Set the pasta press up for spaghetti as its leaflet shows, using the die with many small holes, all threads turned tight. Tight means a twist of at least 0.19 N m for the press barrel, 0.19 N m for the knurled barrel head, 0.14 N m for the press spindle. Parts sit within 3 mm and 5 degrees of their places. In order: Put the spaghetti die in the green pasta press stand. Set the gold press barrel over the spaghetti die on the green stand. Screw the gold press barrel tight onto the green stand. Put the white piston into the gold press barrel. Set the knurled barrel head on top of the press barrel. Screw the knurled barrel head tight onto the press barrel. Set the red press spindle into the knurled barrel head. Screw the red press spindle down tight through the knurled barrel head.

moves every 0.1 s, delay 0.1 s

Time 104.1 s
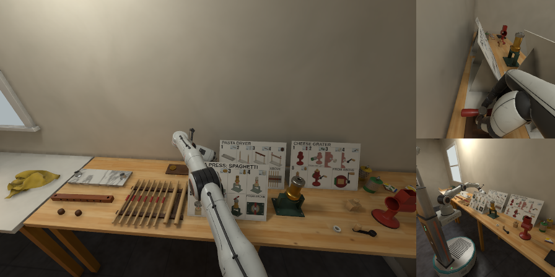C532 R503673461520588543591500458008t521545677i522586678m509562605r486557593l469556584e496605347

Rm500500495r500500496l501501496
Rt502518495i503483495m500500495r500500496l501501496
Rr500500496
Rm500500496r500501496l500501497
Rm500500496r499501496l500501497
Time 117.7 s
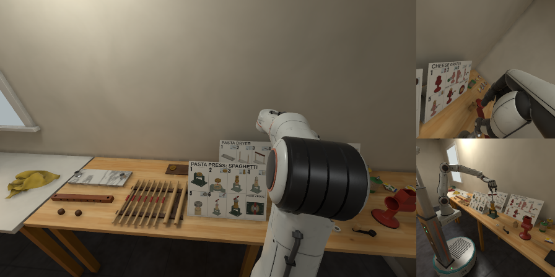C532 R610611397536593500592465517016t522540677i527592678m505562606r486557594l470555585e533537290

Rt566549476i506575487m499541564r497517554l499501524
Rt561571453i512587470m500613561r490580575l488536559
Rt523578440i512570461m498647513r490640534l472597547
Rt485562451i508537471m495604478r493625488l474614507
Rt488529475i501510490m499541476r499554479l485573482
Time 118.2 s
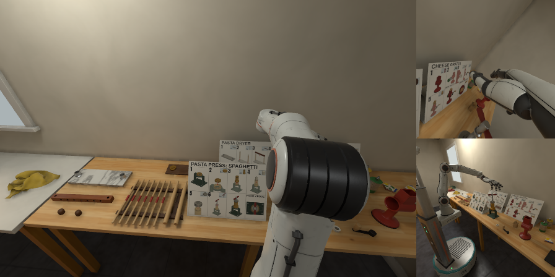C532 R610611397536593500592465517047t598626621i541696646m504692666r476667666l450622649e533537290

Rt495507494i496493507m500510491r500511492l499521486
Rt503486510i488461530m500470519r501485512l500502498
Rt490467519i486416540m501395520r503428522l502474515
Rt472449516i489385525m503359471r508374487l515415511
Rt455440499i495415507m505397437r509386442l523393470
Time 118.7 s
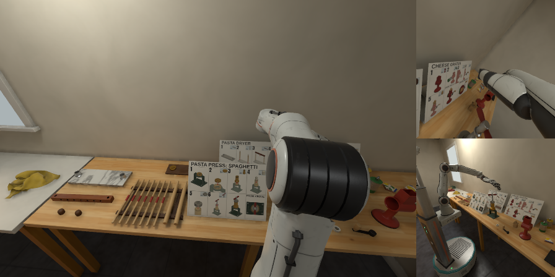C532 R610611397535593499592465517000t579622624i527639680m504634678r478645670l445650639e533537290

Rt458451489i499458496m502459444r506442427l519425441
Rt475473491i500487497m500493480l512475450
Rt487488495i501495498m501497490l504498480
Rt496497497i500496499m501500492r500500496l501500494
R500506500t497497497i500497499m501500494
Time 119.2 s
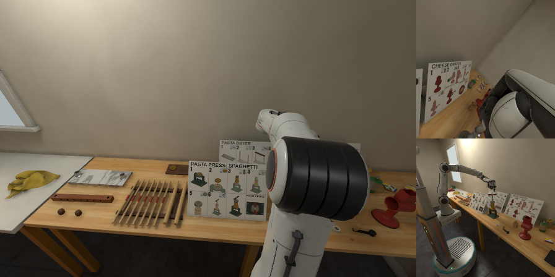C532 R610611397536593500592465517000t532565616i525570677m508561609r486557596l468555587e533537290

R499516500501501500500i499497499
R500521500i500498499
R502519500
R506513499
R511509498
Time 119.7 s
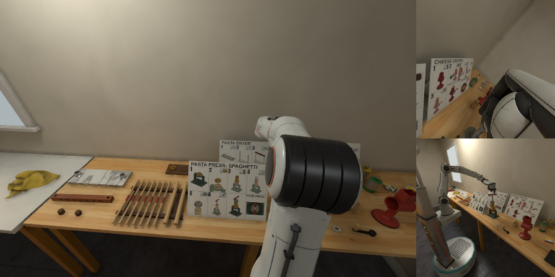C532 R611620398536593500592465516000t530562614i525568676m509562605r486557594l469555585e534538292

R516504494
R520501488
R519500478i499504502
R515500467
R501500462i499503501
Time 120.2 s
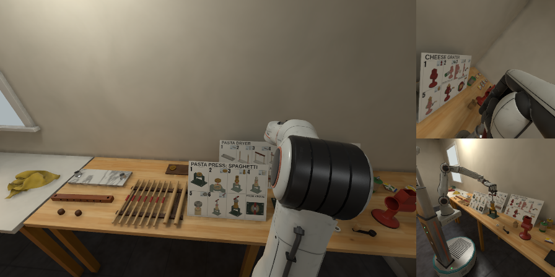C532 R620622389535594500592465516000t530563614i524571678m509562605r486557594l469555585e535537287

R485501464
R470501475
R462501490i500495499
R463501509i501494498
R469502525i501493498
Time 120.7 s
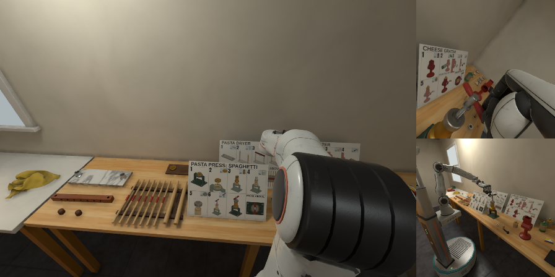C532 R608623379536593501592464516000t529562614i524571678m509562605r486557594l469555585e530535277

R484502536
R501502540
R519502533i499502500
R532501522500500500500
R537500505
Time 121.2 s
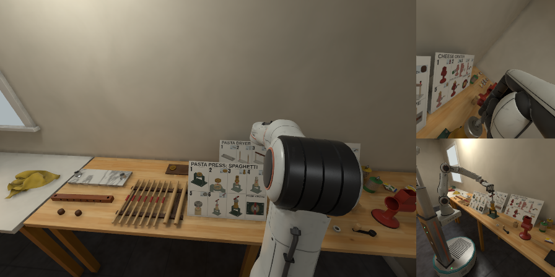C532 R609624397536593499592465516000t529562614i525564675m509562605r486557594l469555585e534539293

R536500487
R526499472i499503501
R513499461
R495500461i499504501
R478501466i499504501
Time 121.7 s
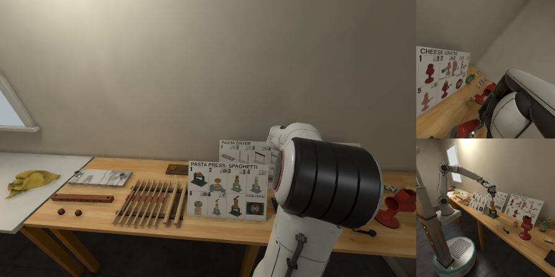C532 R620625385536593500592465516000t529562614i525565676m509562605r486557594l469555585e535537288

R466501480i499505502
R461501497
R466502515i499505502
R474502530
R490502538
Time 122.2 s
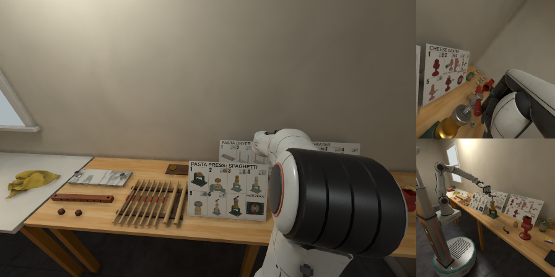C532 R604626383537593500592464515000t529562614i524571678m509562605r486557594l469555585e530535279

R508502538
R525502529
R536501516i500499500
R537500497
R534499480
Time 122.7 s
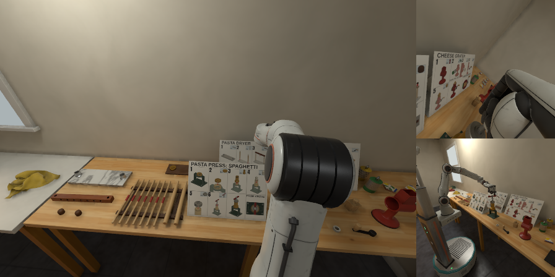C532 R613627397536593499592465516000t529562614i524569677m509562605r486557594l469555585e535539295

R521499467
R506500460
R498501467
R497500484
hold
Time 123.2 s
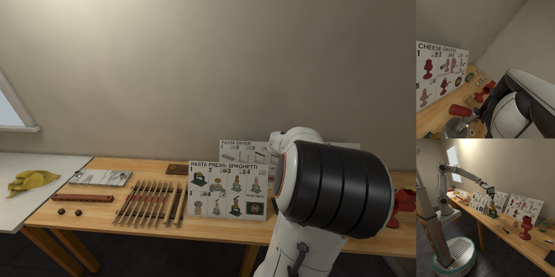C532 R620627382536593500592464516000t529562614i524568677m509562605r486557594l469555585e534536285

hold
R498499498
R485499491i500501500
R470500486
R461501494
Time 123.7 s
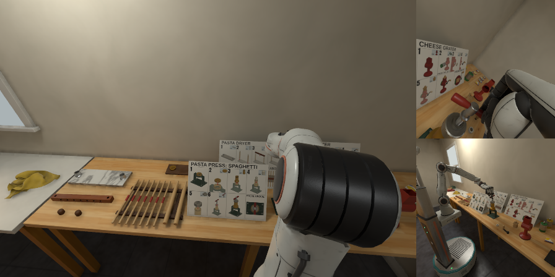C532 R613628379536593500592464516000t529562614i525567676m509562605r486557594l469555585e531535280

R463501510i499503501
R473502527
R487503537
R505503538
R521502532
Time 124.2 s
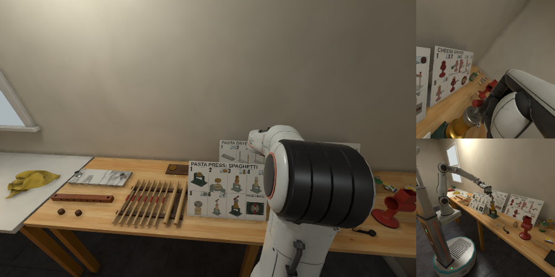C532 R602629391537593499592464516000t529562614i524569677m509562605r486557594l469555585e531536287

R533500517
R538500501
R535500483
R526500470
R508500462
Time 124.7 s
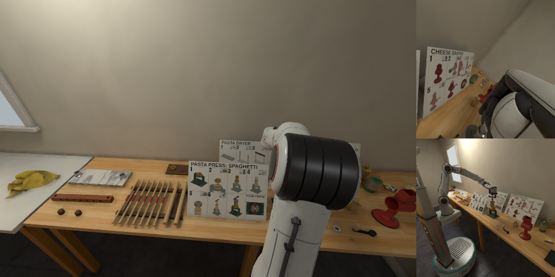C532 R620630391536593499592465516000t530562614i524568677m509562605r486557594l469555585e536538292

R492501460
R476501468
R465501482i500499500
R461501501
R466501518
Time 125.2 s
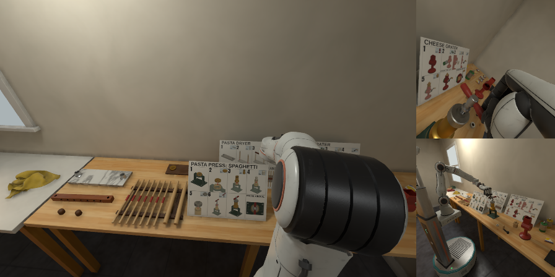C532 R610630379537593501592464516000t529562614i524570677m509562605r486557594l469555585e531535280

R479502532
R493502539i500498499
R511502537i500497499
R526502528i500497499
R537501511i500497499
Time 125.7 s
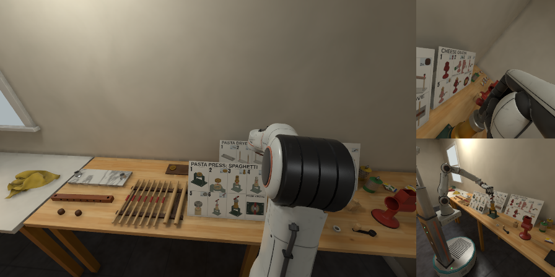C532 R606631395536593499592464516000t529562614i525566676m509562605r486557594l469555585e533538293

R539500494i500501500
R532500477
R519500465i499502501
R501499460
R485501462
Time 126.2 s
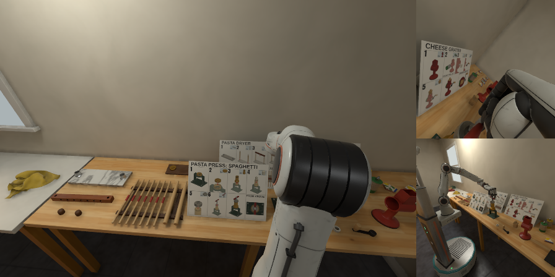C532 R620632385536593500592465516000t530563614i525566676m509562605r486557594l469555585e535537288

R470501474i499503501
R463501490
R463501509i499502501
R469502523
R482502529
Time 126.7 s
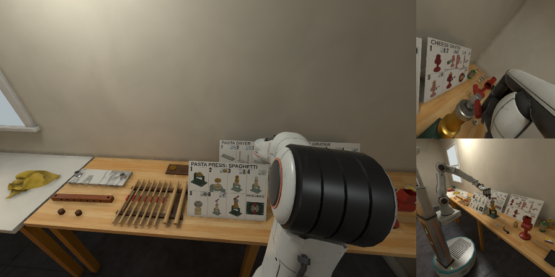C532 R605633382537593501592464516000t529562614i524569677m509562605r486557594l469555585e531535282

R494502528
R502501520i500501500
R505500513
R504499506
hold
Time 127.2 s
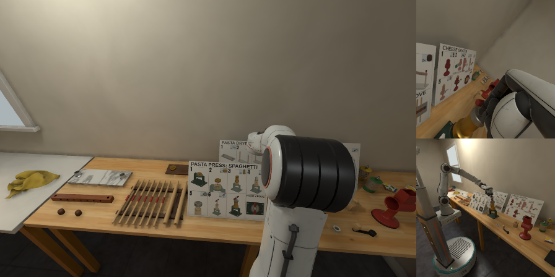C532 R603634393536593499592465516000t529562614i525565676m509562605r486557594l469555585e533538293

hold
Ri499505502
hold
hold
Ri499505502
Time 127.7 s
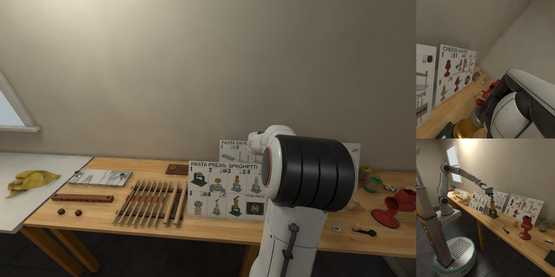C532 R603634393536593500592464516000t529562614i525567676m509562605r486557594l469555585e533538293

R501499501
R503499503i499504501
R504500503i499502501
R504500503
R503499503
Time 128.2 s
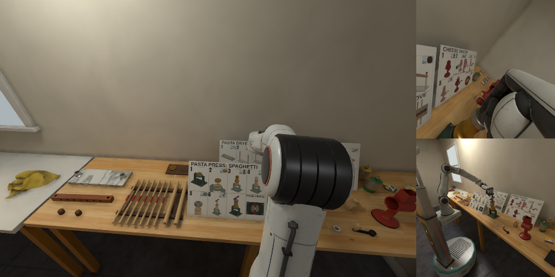C532 R604634394536593499592465516000t529562614i524569677m509562605r486557594l469555585e533539294

R504499504i499503501
R504499503
R504499503
R505499503i499506502
R506499503
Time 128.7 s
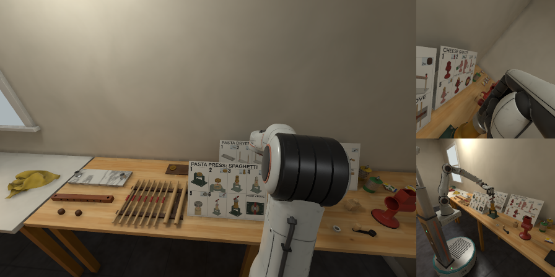C532 R606634396536593499592465516000t529562614i525566676m509562605r486557594l469555585e534539296

R506499502
R506499502i498508502
R506499502
R506499501i498509503
R507499501i498509503
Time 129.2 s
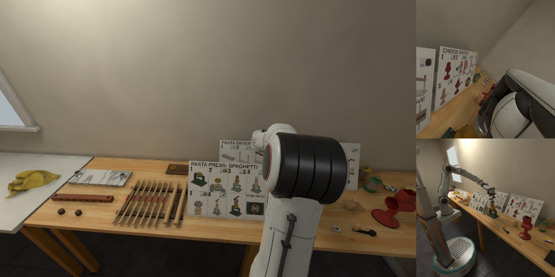C532 R608634397536593499592465516000t529562614i525564675m509562605r486557594l469555585e535540297

R508499501i498510503
R508499501i498512504
R499499500i497515505
Ri497515505
Ri497517505
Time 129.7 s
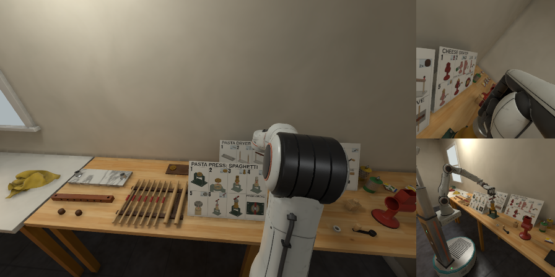C532 R609634397536593500592465516000t529562614i525564675m509562605r486557594l469555585e535540297

Ri497516505
Ri497517505
Ri497518505
R502496499
R498490496i497518505
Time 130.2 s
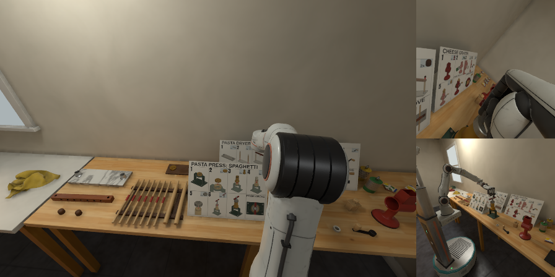C532 R608634397536593499592465516000t529562614i525566676m509562605r486557594l469555585e535540297

R495479493
R495464491i497515504
R494460486i498511502
R488463478i499500500
R482469470i501494499
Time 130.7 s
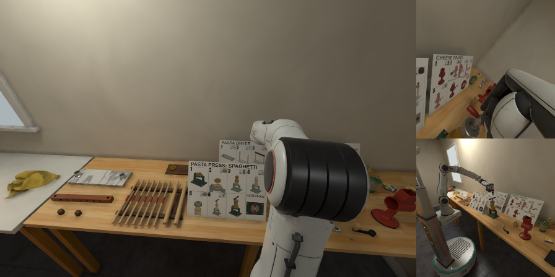C532 R604618391536593500592464516000t529562614i523578680m509562605r486557594l469555585e531536285

R480472467i502490497
R482476470
R486481475
R491488483i500497499
R495494492
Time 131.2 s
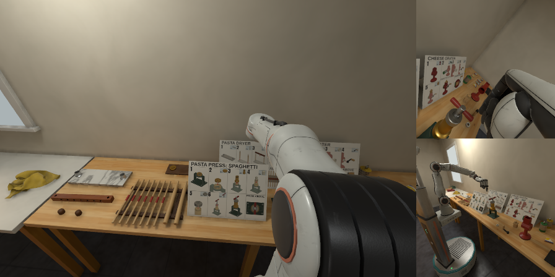C532 R596606377536593501592464516000t529562614i525568677m509562605r486557594l469555585e528534268

hold
R500500500
hold
Rt500501502i500503501m500500501
Rt499499522i498522506m500501514r500499505l500500501
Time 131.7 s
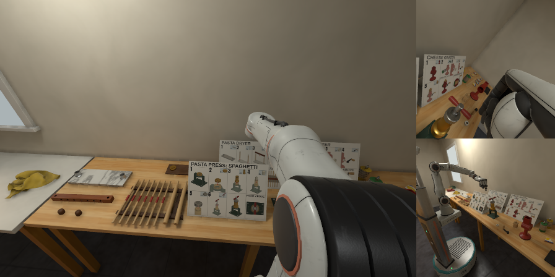C532 R595606377536593500592464516000t529562614i525567676m509562605r486557594l469555585e527534267

Rt496478552i500549507m498513542r499501531l501496517
Rt493438558i502563502m497553565r497535569l499510551
Rt494431537i505555496m498574555r497572569l493555566
Rt497449510i506532495m500561526r498588541l491587543
Rt499476498i504517496m500531504l495570511
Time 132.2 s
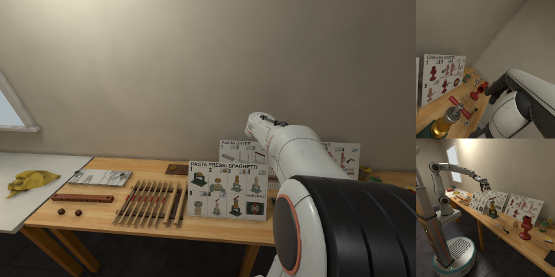C532 R595606377536593500592464516110t522500678i527638680m506623678r483607671l466587651e527534267

Rt499490497m500518499r500522498l498536493
Rr500508498l500516493
Rr500504499l499509495
Rt500499500
hold
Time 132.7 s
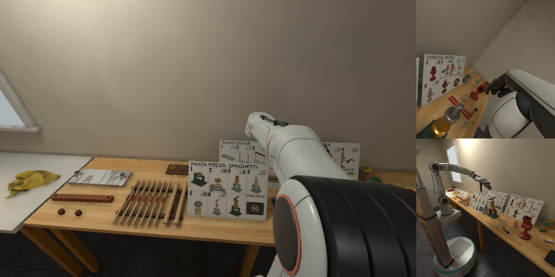C532 R595606377536593500592464516137t521484675i530647677m506649678r482650672l460646646e527534267

Rl500500501
hold
Rl500500501
hold
Rl500501499
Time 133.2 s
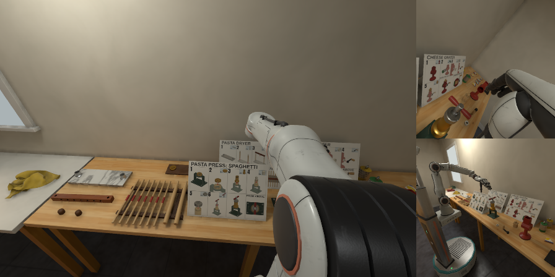C532 R595606377536593500592464516137t521484675i530647677m506649678r482650672l460646646e527534267

Rl500501500
Rl500499501
Rl500499501
Rl500501500
hold
hold
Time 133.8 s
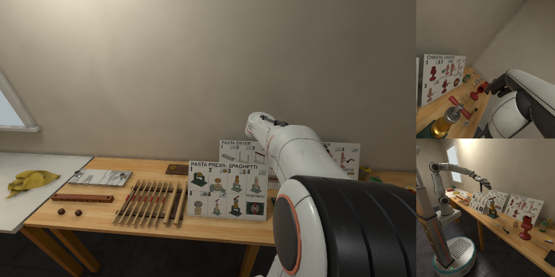C532 R595606377536593500592464516137t521484675i530647677m506649678r482650672l460646646e527534267

hold
hold
Rl500501499
hold
hold
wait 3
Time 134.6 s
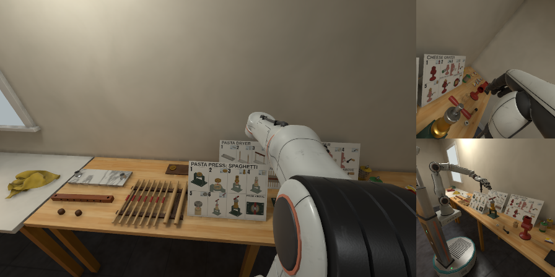C532 R595606377536593500592464516137t521484675i530647677m506649678r482650672l461642648e527534267

hold
hold
hold
hold
hold
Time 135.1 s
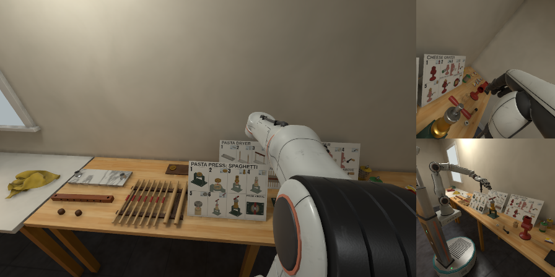C532 R595606377536593500592464516137t521484675i530647677m506649678r482650672l461642648e527534267

done
